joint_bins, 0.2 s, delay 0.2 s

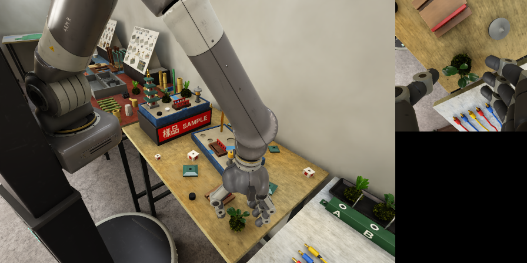R joints 83 37 9 110 -25 39 -17, 178 -502 74, -4 -2 -100, 56 -83 0, 76, tips 0 -50 176, 30 48 178, 0 49 178, -30 49 178. Torso joints 782. Base. Camera -175 -585 581, 70 44 -56, 54 -84 0

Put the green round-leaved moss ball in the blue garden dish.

127 133 126 127 128 123 131 108 128 129 128 128 126 128 128 126 128 128 126 128 128 128 128 128
